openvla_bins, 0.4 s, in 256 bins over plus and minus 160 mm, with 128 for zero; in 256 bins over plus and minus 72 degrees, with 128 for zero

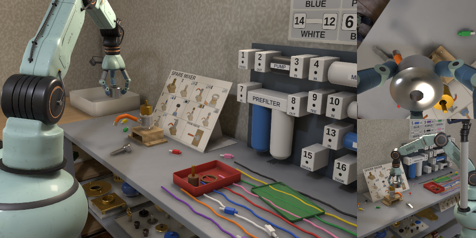R -261 -116 1503, 1 96 30, 68 -22 70, 54, tips 0 -34 146, 30 17 146, -30 18 146. Base. Camera 547, -1 -96 -29

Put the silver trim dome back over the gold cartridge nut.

175 112 137 128 84 115 70 128 128 128 128 128 128 128 128 128 128 128 128
